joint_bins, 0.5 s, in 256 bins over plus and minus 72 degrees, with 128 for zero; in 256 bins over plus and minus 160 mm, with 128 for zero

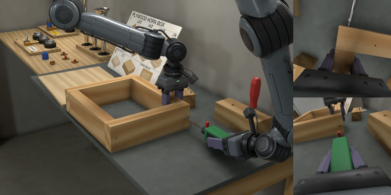R joints 8 33 -54 38 -53 52 153, 231 -212 38, 15 93 -34, 99 -16 -1, 46. L joints -8 3 -43 83 14 -75 110, 269 23 53, 0 1 -100, -99 16 0, 42. Torso joints 762. Base. Camera -596 -820 612, 61 69 -40, 75 -66 0

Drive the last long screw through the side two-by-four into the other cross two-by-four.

127 128 129 129 128 127 128 99 128 128 128 128 128 128 128 88 128 128 128 128
